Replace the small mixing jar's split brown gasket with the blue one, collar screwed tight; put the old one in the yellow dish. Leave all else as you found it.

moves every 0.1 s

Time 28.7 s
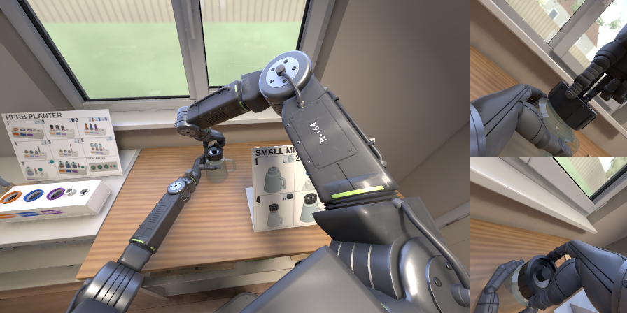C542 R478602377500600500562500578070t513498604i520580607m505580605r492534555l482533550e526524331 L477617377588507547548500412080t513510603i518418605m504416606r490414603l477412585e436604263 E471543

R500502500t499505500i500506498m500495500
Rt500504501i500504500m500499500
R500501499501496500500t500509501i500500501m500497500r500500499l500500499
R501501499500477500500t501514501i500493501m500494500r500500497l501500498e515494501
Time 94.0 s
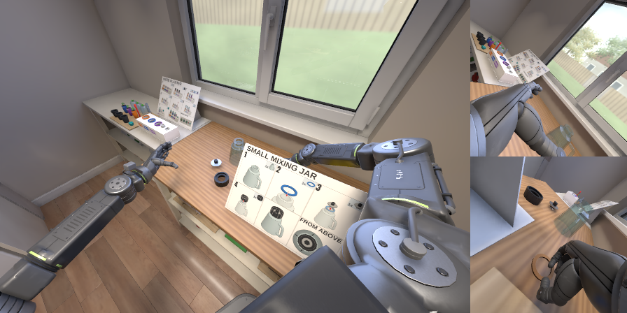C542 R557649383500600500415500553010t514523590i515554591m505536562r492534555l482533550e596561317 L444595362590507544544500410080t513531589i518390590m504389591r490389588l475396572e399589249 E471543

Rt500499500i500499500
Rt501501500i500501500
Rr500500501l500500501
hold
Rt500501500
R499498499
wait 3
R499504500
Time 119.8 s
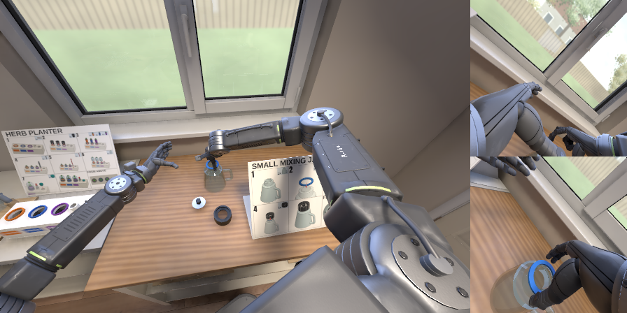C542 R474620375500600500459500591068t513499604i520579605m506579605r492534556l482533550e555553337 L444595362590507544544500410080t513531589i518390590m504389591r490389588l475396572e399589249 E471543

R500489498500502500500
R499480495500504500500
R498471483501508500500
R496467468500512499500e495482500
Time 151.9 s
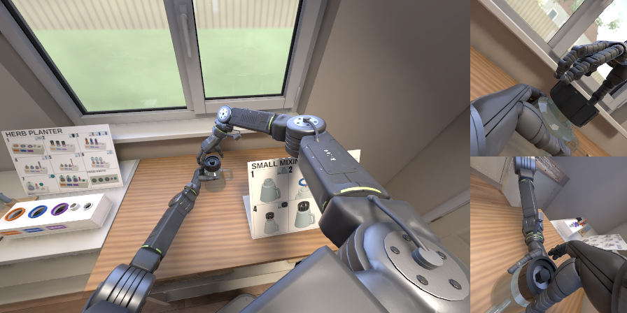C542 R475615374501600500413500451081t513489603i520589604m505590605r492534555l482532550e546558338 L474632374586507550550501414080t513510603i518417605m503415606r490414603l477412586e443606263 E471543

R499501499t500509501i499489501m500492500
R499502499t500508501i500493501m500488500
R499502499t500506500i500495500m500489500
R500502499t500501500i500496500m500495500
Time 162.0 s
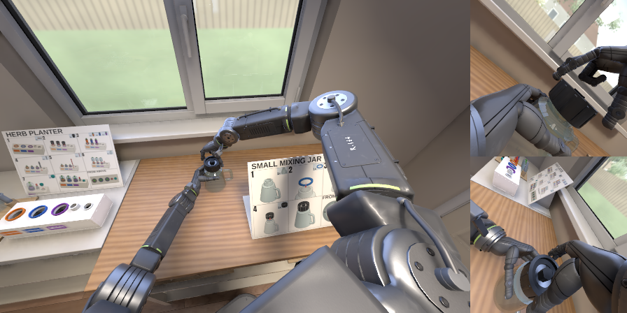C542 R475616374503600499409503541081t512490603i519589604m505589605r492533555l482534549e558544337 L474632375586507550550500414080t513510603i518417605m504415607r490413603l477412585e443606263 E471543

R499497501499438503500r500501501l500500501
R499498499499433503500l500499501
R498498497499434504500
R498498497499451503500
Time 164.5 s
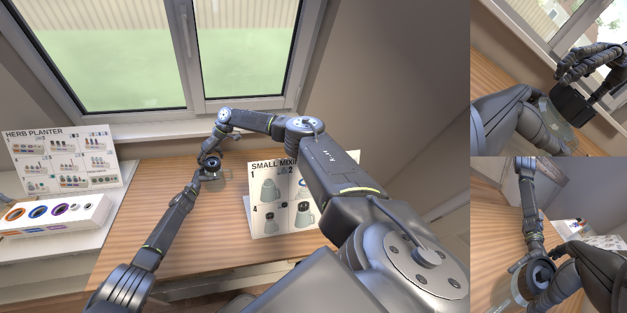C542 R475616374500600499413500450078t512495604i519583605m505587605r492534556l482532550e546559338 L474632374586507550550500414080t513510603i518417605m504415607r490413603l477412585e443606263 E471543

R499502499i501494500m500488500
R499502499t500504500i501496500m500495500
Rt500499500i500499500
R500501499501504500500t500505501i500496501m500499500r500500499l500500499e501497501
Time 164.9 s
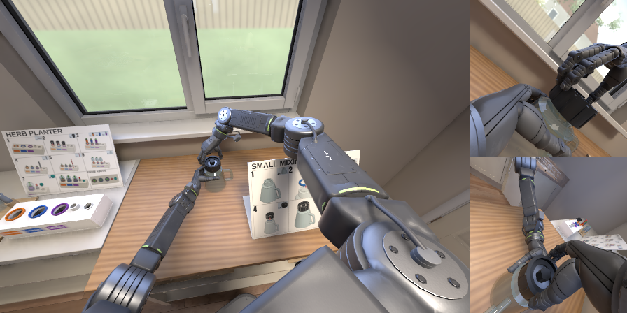C542 R474616375500600499413500450070t512497604i520579605m505579605r492534556l482532550e545559338 L474632374586507550550500414080t513510603i518417605m504415607r490413603l477412585e443606263 E471543

R500501499501523499500t500511502i499494501m500496500r500500497l501500498e520492500
R500501499501545499500t501515502i499493501m500493500
R501501498500559499500t501514501l501500498e541476497
R500501498500564501500i499492501r500500498l501500498
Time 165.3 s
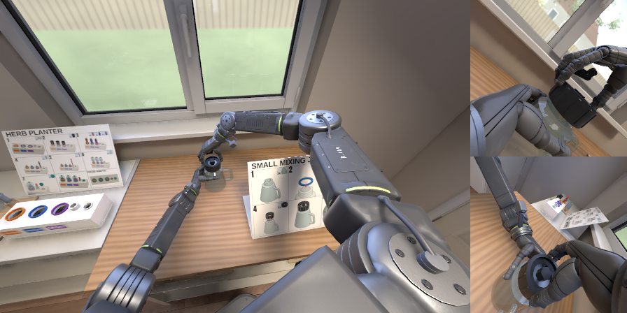C542 R475616375503600500400503495067t512500605i520579606m505578605r492534553l483532548e554555338 L474632375586507550550500414080t513510603i518417605m504415607r490413603l477412585e443606263 E471543

R500501498500561502500r500500498
R500500497500557502500t501512501r500500498l500500498e504462497
R500500496500554502500i499492500r500500498l500500498e499480499
R499501497500557501500e493496501
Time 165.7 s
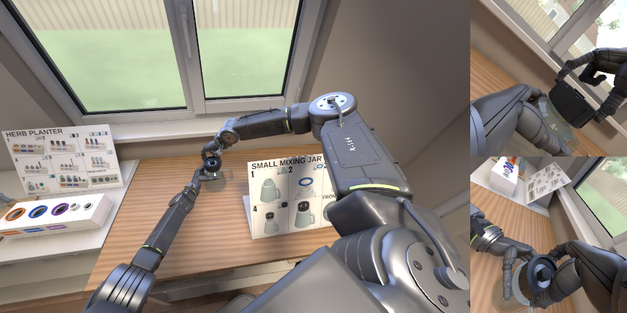C542 R475617375501600498417502555067t511500605i520579605m505579605r492534550l483533546e558544337 L474632375586506550550500414080t513510603i518417605m504415607r490413603l477412585e443606263 E471543

R499500498501564501500t503512501r500500498l500501498
R499500499502571500500 Lt500465501m499516500
R498500499503574500500e456503505
R498500499503576500500t504511501m500492500r500501499l500501499e440495503
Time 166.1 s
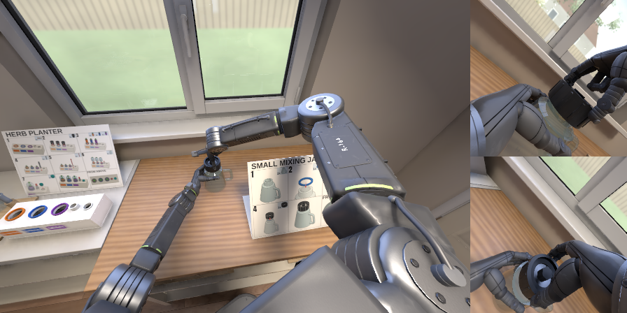C542 R475617374500600498478502597067t511500605i520579605m505579605r492534549l482534544e552545338 L474632374586507550550501414080t513510603i518417605m503415607r490413603l477412585e443606263 E471543

R498500499502576499500e429482497
R499500498502576498500e419476490
R499500499502575498500t504512501i499492501m500494500r499501499l500501499e415478483
R498499499502559498500e431485482
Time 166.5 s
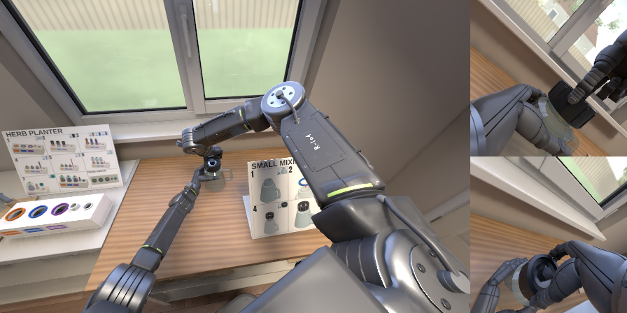C542 R475617375499600499557502582067t512499605i520578605m505578605r492535548l482535543e529539336 L474632375586507550550501414080t513510603i518417605m503415607r490413603l477412585e443606263 E471543

R498498499502537498500
R498498499501517499500
R499499499
hold
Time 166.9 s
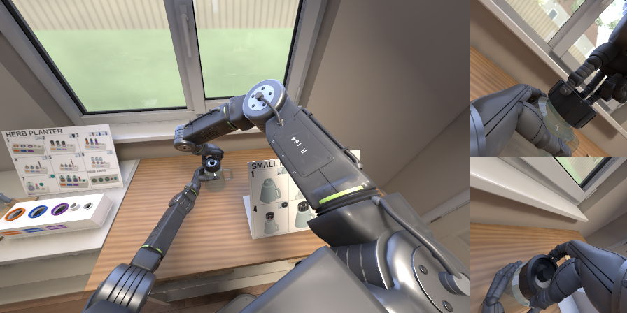C542 R475617375499600500574501568067t512499605i519579605m505578605r491535547l482535543e519536333 L474632375586507550550501414080t513510603i518417605m503415607r490413603l477412585e443606263 E471543

hold
R499498499t502508501i500495501m501496500
R499497499500496500500t501502500i500499500m500499500
R499497500500477500500t500499500i500501500m500501500
R499497500500454500500t500499500i500501500m500501500
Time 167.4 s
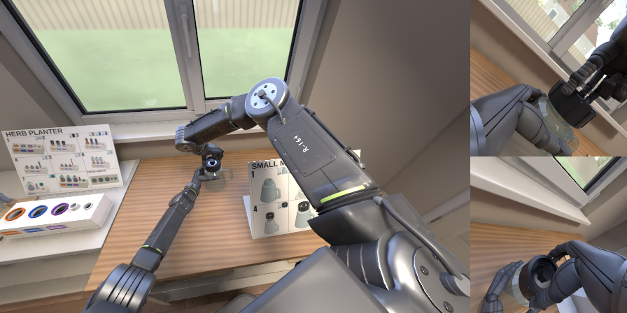C542 R475617375499600500565501576070t512498605i519580605m504580605r491535547l482535543e521536333 L474632374586506550550501414080t513510603i518417605m503415607r490413603l477412585e443606263 E471543

R500498498499437500500t500498500i500502500m500502500e551493510
R500499497499429500500t500498500i500503500m500503500e569510513
R500499497500426500500t500494499i500505500m500509500r500500501l500500501e576524512 Lt498465501r501508502
R500498498501425501500i500506500r500499504l501498502e575529507
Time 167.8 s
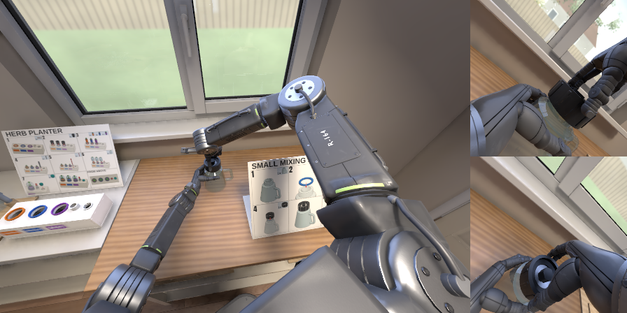C542 R474616374501600498494502600081t512492604i519585605m504586606r491535548l482535543e539536336 L474632374586507550550501414080t513510603i518417605m503415607r490413603l477412585e443606262 E471543

R501497499501424501500i500505499m501506500r500499503l501498504
R501498499500425501500r500499505l500499503
R501498500501431501500t501499500
R500497501501438502500r500500504l500500503e520518499
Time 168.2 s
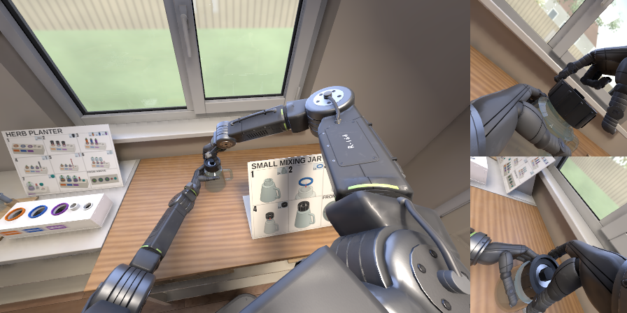C542 R475616374503600498424504564081t513490603i519587605m505590606r491534553l482533547e555541337 L474632374586507550550501414080t513510603i518417605m503415607r490413603l477412585e443606263 E471543

R499496502501443503500r500500502
R499497502500441503500r500500502e506546500
R500498501500438503500l500500501
R500498500499432503500
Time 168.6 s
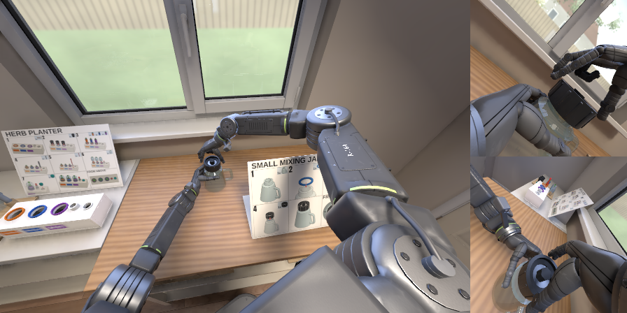C542 R475616375504600500400504505081t513490603i519587605m505590606r491534556l482533549e558551337 L474632374586507550550501414080t513510603i518417605m503415607r490413603l477412585e442606262 E471543

R499498498498431503500e454527503
R498498497498446503500l501500501
R498498496499468503500
hold
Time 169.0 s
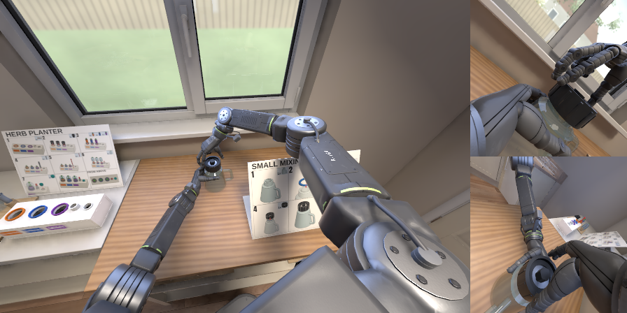C542 R475616374500600500412500452081t513490603i519587605m505590606r491534556l482533550e547559338 L474632374586507550550501414080t513510603i518417605m503415607r490413603l477412585e443606262 E471543

hold
hold
hold
hold
R500500499t500504501i501495500m500495499
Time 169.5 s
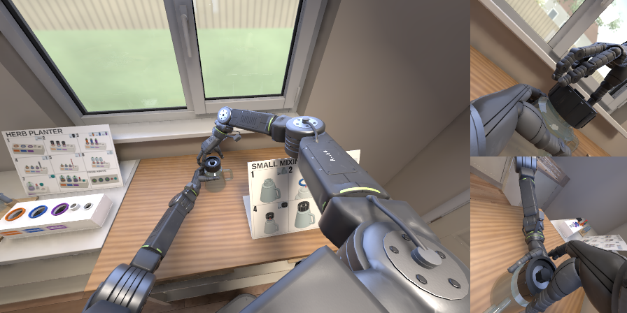C542 R475616374500600500413500450081t513490603i519587605m505589605r491534556l482533550e546559338 L474632374586507550550501414080t513510603i518417605m503415607r490413603l477412585e443606263 E471543

R500502499t500510501i501490500m500489499
R500503499t500508501i501490500m500488500
Rt500505500m500494501
R500502499t500501500i500503499m500499500
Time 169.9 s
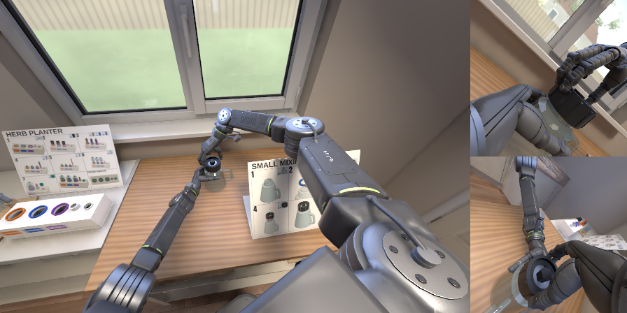C542 R475617375500600500413500450069t513497604i520579605m505579605r491534556l482533550e546559338 L474632374586507550550501414080t513510603i518417605m503415607r490413603l477412585e443606263 E471543

R500501499500504500500t500507501i499500501m500498500r500500499l500500499
R500501499500523499500t500512502i499496502m500495500r500500497l500500498
R500501499500545499500t500514501i499494501m500493500e536486498 Li499527501m501516500
R500500499500559499500l501500498
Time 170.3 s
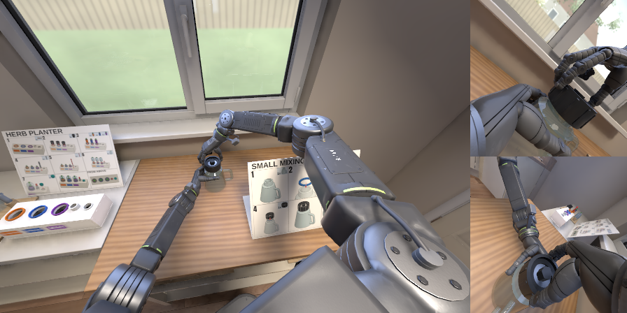C542 R475617375502600501403503477067t513500605i520580606m506579605r491534553l482533548e550558338 L474632375586507550550500414080t513510603i518417605m504415607r490413603l477412585e443606263 E471543

R500501498501564501500t501513501m500492500r500500498l501500498
R500500498501562502500r500500498
R500500497500559502500r500500498l500500498
R499500496500557502500e502486499
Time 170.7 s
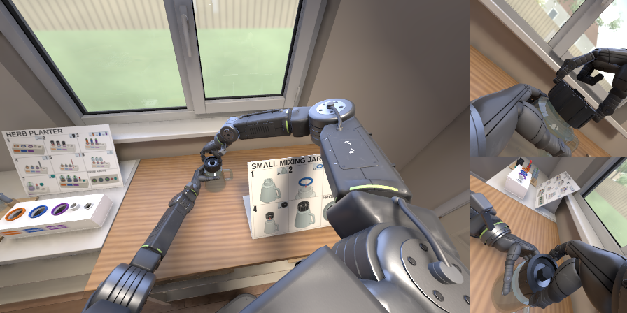C542 R475617375503600500410502544067t513500605i520580606m506579605r492534551l482533546e559547337 L474632375586507550550500414080t513510603i518417605m504415607r490413603l477412585e443606263 E471543

R499500497500561502500i500494501r500500498l500500498
R499500498501567501500
R499500500502573501500e468505505
R498500500503575500500t504510501m499490500r500501498l500501499e453500505
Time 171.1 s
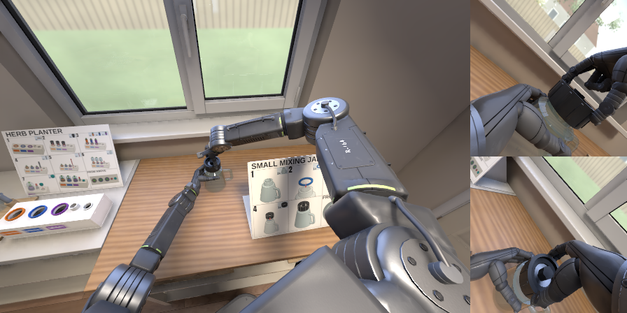C542 R475617374501600497462503592067t511501605i520580606m506580605r492534550l482533544e555547337 L474632375586507550550500414080t513510603i518417605m504415607r490413603l477412585e443606263 E471543

R498500499502576500500e439487502
R499500499502576499500e426478497
R499500499501576498500t504513501m500493500r500501499l500501499e418475490
R500500499501574497500e415476482
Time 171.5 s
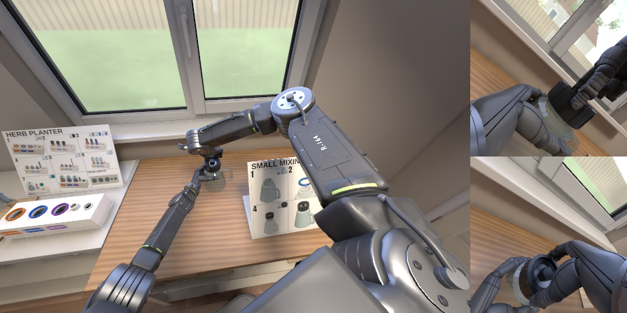C542 R475618375499600498543503590067t512499605i520579606m505578605r492535548l482535543e535542337 L474632375586507550550500414080t513510603i518417605m504415607r490413603l477412585e443606263 E471543

R499499499502555498500e434484483
R499498499502533499500
hold
Rr500501499
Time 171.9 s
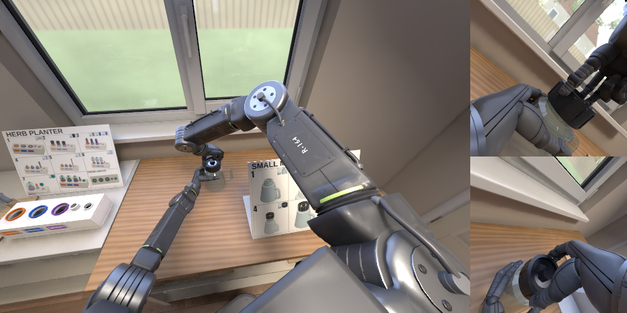C542 R475617375499600500573501568067t513499605i520579606m504578605r492535548l482535543e520537333 L474632375586507550550500414080t513510603i518417605m504415607r490413603l477412585e443606263 E471543

hold
hold
R499498499t502508501i499498500m500496500
R499498499500497499500t500501500i500499500m500499500
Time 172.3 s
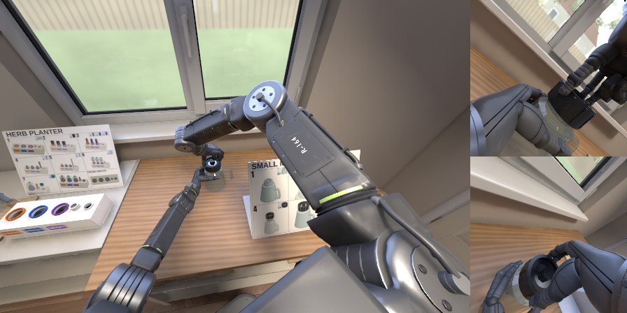C542 R475617375499600500574501568067t512499605i520579606m504579606r492536547l482535543e520537333 L474632375586507550550500414080t513510603i518417605m504415607r490413603l477412585e443606263 E471543

R499497499500477499500t500499500i500501500m500501500e510490501
R500498499500455499500t500498500i500502500m500502500
R500498498499437500500t500498500i500502500m500502500e551493510
R500499497499429500500t500498500i500503500m500503500e570512514
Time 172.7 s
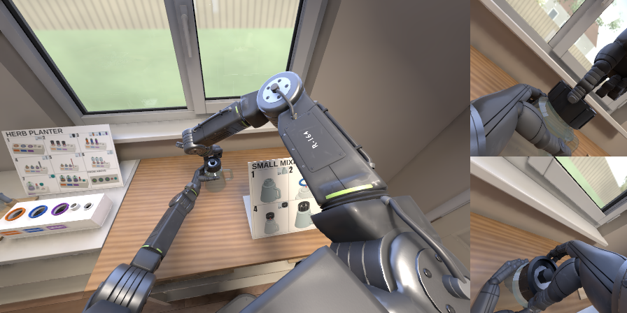C542 R475617375500600499534501594073t513496605i520582606m504581606r492536547l482535543e527533334 L474632375586507550550500414080t513510603i518417605m504415607r490413603l477412585e444606263 E471543

R500499497499426500500t500495499i500506499m500509500r500499503l500500501e579525512
R500498498500425501500t500495499i500506499m501508500l500498504e575529507 Lt499465501r499508501
R501497499501425501500t500496499r500499506l500499503
R501497499501425501500i500502499r500499504l501498503
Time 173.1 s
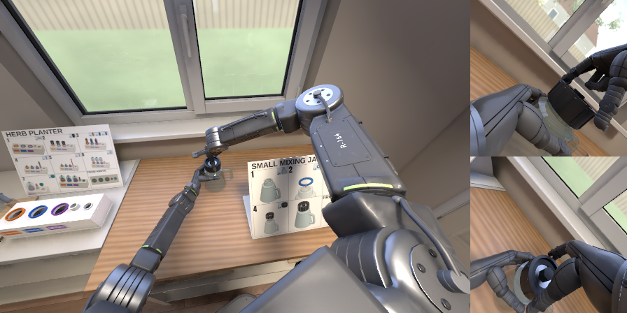C542 R474617374502600498454503589081t512490604i520588605m505589606r492535552l482534546e550540337 L474632374586507550550500414080t513510603i518417605m504415607r490413603l477412585e443606263 E471543

R501498499501431502500r500500503l501499503
R500497501501438502500t500499500r500500502
R500496502501443503500
R499496502500442503500r500500501l500500501
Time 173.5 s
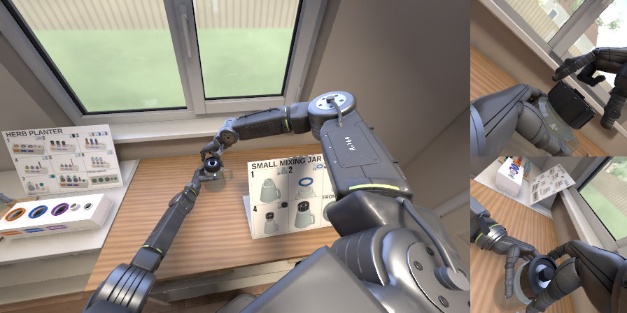C542 R475617374503600500408503538081t512489603i519586605m505589606r492534554l482533549e558543337 L474632374586507550550500414080t513510603i518417605m504415607r490413603l477412585e443606263 E471543

R499497501500440503500r500500501l500500501
R499498500499435503500l500500501
R498498498498431503500r500499501
R498498497498445503500
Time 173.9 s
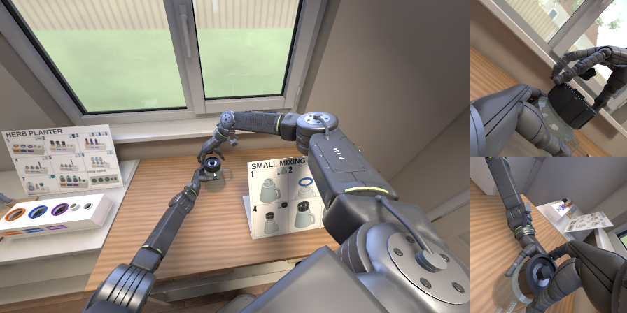C542 R475616375502600501405503469081t512489603i519586605m505589606r492534555l482533550e552556338 L474632374586507550550500414080t513510603i518417605m504415607r490413603l477412585e443606263 E471543

R498498496498466503500
hold
hold
hold
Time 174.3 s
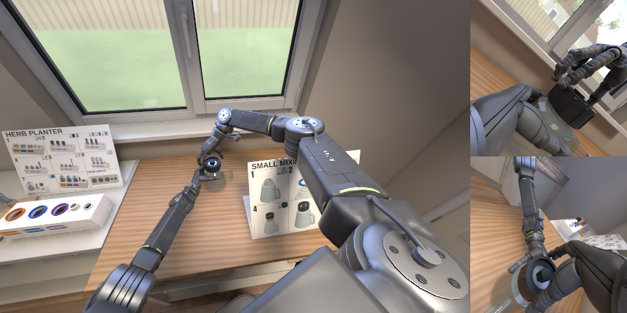C542 R475616374500600499413500451081t512489603i519586605m505589606r492534556l482533550e546559338 L474632374586507550550500414080t513510603i518417605m504415607r490413603l477412585e443606263 E471543

hold
hold
R500500499t500504501i501498500m500496500
R500501499t500510501i501492500m500490500
R500502499t500511501i500491500m500489500
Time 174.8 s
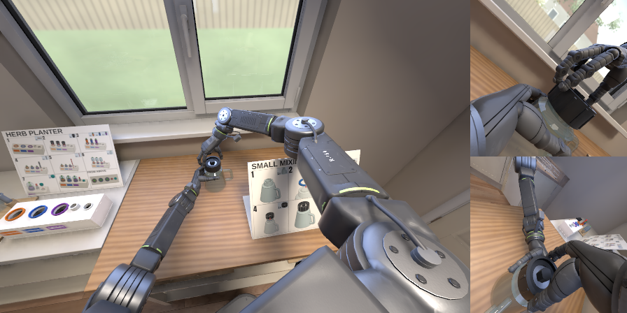C542 R475617374500600499413500451072t513496605i520580607m505582606r492534556l482533550e545559338 L474632374586507550550500414080t513510603i518417605m504415607r490413603l477412585e443606263 E471543

R500502499501500500500t500511500m500489499
R500502499t500505501i500503500m500501500 Lm499516500r501508502
R500501499501504500500t500517502i499497502m500496500r500500498l500501498
R500501499500523499500t501528500i499489502m500490500l501500498e520493499
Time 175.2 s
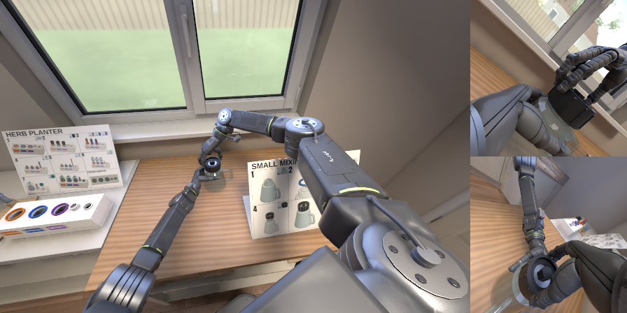C542 R475617375500600500412500453067t512500605i520581607m505580605r492534555l482533549e546560338 L474632374586507550550500414080t513510603i518417605m503415607r490413603l477412585e443606263 E471543

R500501499500545499500t501530499i499487502m500487499r500500497l501500498
R500501498500559499500t502531497i499486500m500485498l501500498e540474497
R500501498500564501500r500500498l500500498
R500501497501562502500r500500498l500500498
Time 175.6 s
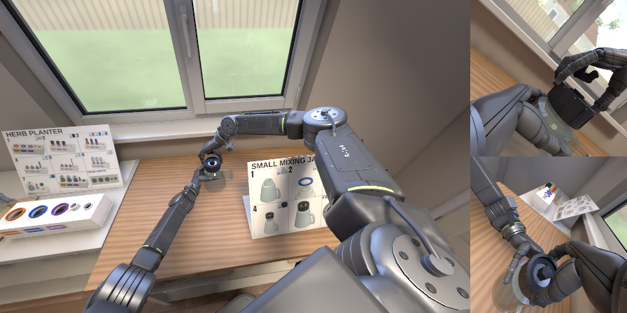C542 R475617375503600500401503513065t513501605i520580606m506579605r492533552l483533546e556553337 L474632375586507550550501414080t513510603i518417605m503415607r490413603l477412585e443606263 E471543

R500501497500557502500m499486499r500500498l500500498e505463497
R499501496500554502500e499481499
R499501497500557501500r500500498l500501498e493496501
R499501498501564501500
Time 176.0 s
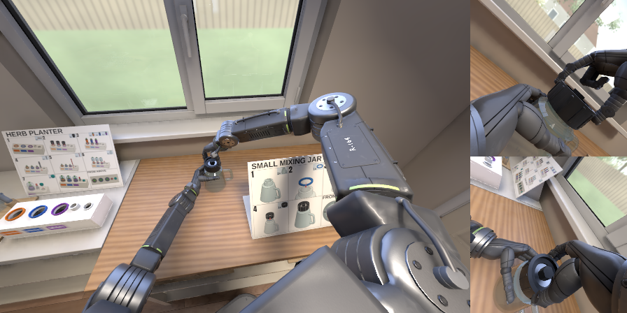C542 R475617374502600498427503568065t511502605i520581606m505580605r492533550l482534544e558544337 L474632375586507550550500414080t513510603i518417605m503415607r490413603l477412585e443606263 E471543

R498500499502564501500
R498500500503559501500t504528497i499485501m500483499r499501499l500501499
R499500500502553500500e465500503
R499500500502549500500
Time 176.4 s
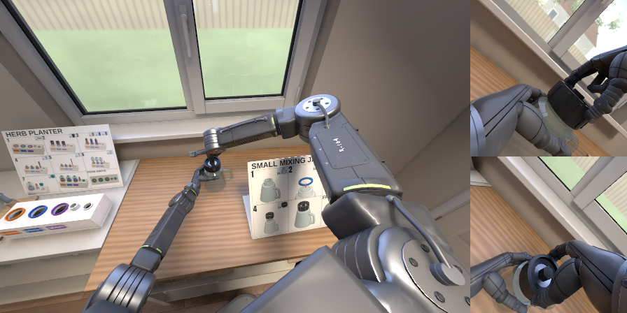C542 R475617374500600498483502598065t511501605i520580606m505579605r491534548l482535543e550546338 L474632375586507550550500414080t513510603i518417605m503415607r490413603l477412585e443606263 E471543

R499500499501547499500e456492500
R499500499501546499500t504530498i499487501m500486499r500501499e452485497
R500500499501546499500e448481494
R500500499501546499500e445480490
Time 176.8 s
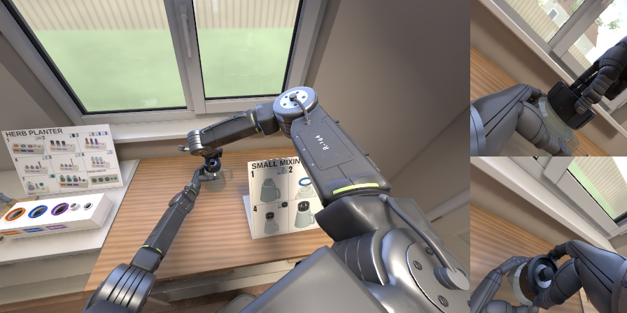C542 R475617374499600499532501595065t507501604i521579606m506579605r492535548l482535543e537542337 L474632375586507550550500414080t513510603i518417605m503415607r490413603l477412585e443606263 E471543

R500500499501547499500t510530498r500501499e445484487
R501500499501547499500t514530498m498485499e447491486
R500499499500492500500t518530498i496488501e509504502 L500499499500500500500
Rt522530498
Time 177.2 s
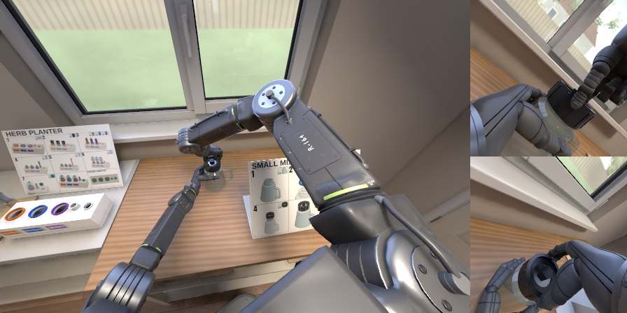C542 R475617374499600499554501584064t505502604i521579606m505577605r492536547l482535543e525537335 L474632375587506549549500413080t513509603i518417605m503415607r490413603l477412585e443606263 E471543

hold
hold
Rt511530497i498485501m500489499
R498500499500501500500 L498499499500500500500
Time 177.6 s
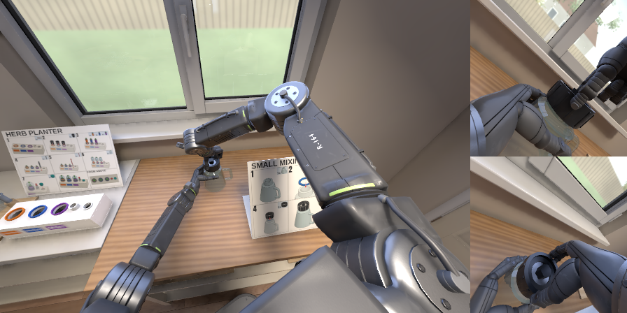C542 R475617374499600499542502591064t513502605i518580606m503576605r492536547l482535543e531539336 L473632375587507550550500413080t513509603i518416605m503415607r490413603l477412585e442606263 E471543

hold
hold
hold
Rt508530497i499485501
hold
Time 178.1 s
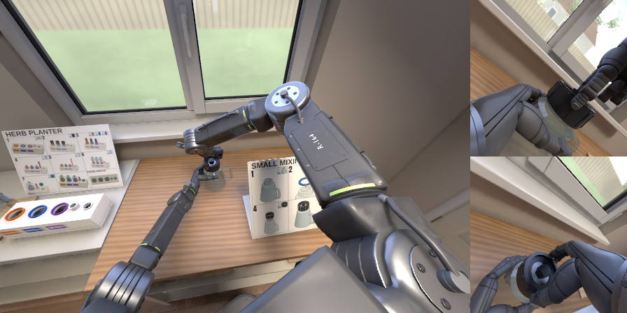C542 R475617374499600498543502590064t513502605i519580606m503576605r492536547l482535543e532539336 L473632375587507549549500413080t513509603i518416605m503415607r490413603l477412585e442605264 E471543

R499499499500500500500 L499499499500500500500
hold
Rt506530498i499485501m501489499
hold
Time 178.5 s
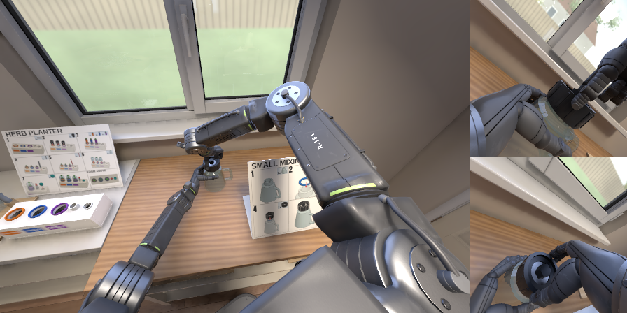C542 R475617374498600498543503590064t514502605i519580606m503576605r492536547l482535543e532539336 L473632375587507548549500413080t513509603i518417605m503415607r490413603l477412585e442605264 E471543

R500499499500500500500 L499499498500500500500
hold
L500499498t497466501m501516500
R499499499t504529497
Rt503525498i500487501m501491499 Lt497470502i500523501m501514500r500506501
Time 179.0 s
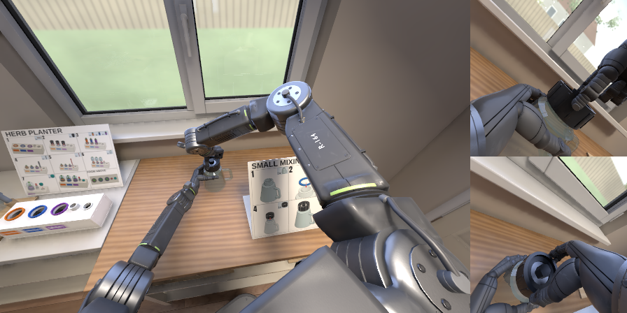C542 R476617374498600497542503591064t514502605i519580606m503576605r492536547l482535543e533539336 L473632375587507548548500412080t513509603i518417605m504415607r490413603l477412585e442605264 E471543

R498499500501500499500t501510501i500495501m500496500 L501499498500499500500t499488502i500510501m500506500r500503501
R496500500502500499500t501500500i500501500m500501500 L502499497501498499500t501500500i499500500m499500500r500499500
R496500500t501499500m500501500 L502499497t500501500i500499501m499499500l500498499
Rt502499500i500502500m500502500 L502499497t500502500i500499501m500499500r500499499
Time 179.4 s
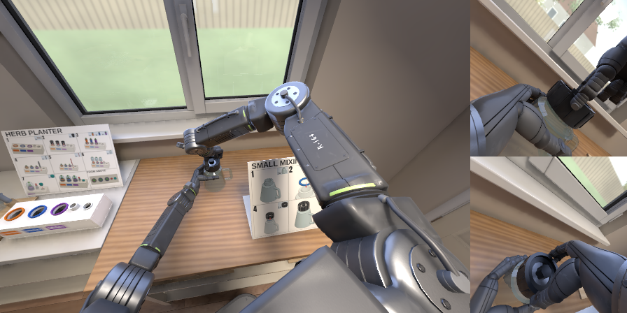C542 R475617374499600499542502591068t512500605i519582606m503578605r492536547l482535543e531539336 L474632375587507549550501413080t513511603i518413604m503412606r490411603l477411585e442606263 E471543

R498491499t502499501i500502500m500502500e496493498 L502499497500499500500t500502500i500500501m500499499r500498499l500498499
R499480498t502496500i500504499m500504500e497483496 L501499497t500503499i500499500m500496497r500496497l500496497
R503464494t500492499i500504499m502511500r500498502l500498502e501468493 L493499493t500508495i500493495m500489493r500492495l500492493
R507453487i501504499r500498505l500499504e506458489 L482499487t500511493i499490493m500483490r500486491l499490491e479505490
